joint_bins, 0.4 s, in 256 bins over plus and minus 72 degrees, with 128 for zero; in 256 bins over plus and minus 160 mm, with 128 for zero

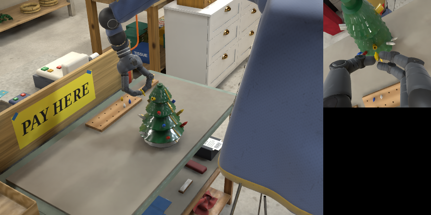R joints 100 32 -127 85 -75 36 78, 721 -275 207, -48 7 -88, 47 86 -18, 4, tips 0 -15 158, 15 13 160, -15 10 159. Torso joints 864. Base. Camera -152 899 1070, 46 -70 -54, -85 -53 -3

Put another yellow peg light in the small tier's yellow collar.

127 129 129 130 128 127 129 5 128 128 128 128 128 128 128 128 128 128 128 128 128
